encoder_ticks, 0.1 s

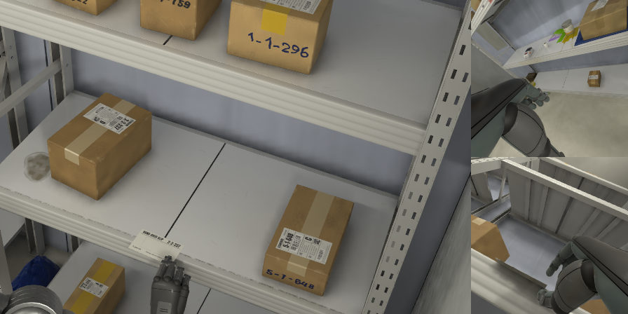R joints -34 37 104 -112 -54 147, 369 -636 934, 85 -49 -21, 18 -10 98, 15, tips 18 32 148, 18 79 149, 7 52 88, -12 48 78, -25 46 71. L joints 44 56 97 54 -100 18, 686 494 1184, 0 0 -100, -100 0 0, 114, tips 18 13 147, 25 -124 148, 5 -124 149, -15 -125 145, -33 -123 122. Torso joints 781. Camera -718 -222 2394, 66 -34 -67, -39 -92 8
1661,2470,3233,772,1435,3719,15,18,32,148,18,79,149,7,52,88,-12,48,78,-25,46,71,2554,2689,3151,2659,908,2249,114,18,13,147,25,-124,148,5,-124,149,-15,-125,145,-33,-123,122,781

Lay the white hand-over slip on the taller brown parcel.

1681,2478,3217,783,1441,3716,10,18,35,148,18,76,149,7,51,89,-12,48,79,-25,46,71,2554,2690,3152,2660,908,2249,114,18,13,147,25,-124,148,5,-124,149,-15,-125,145,-33,-123,122,781
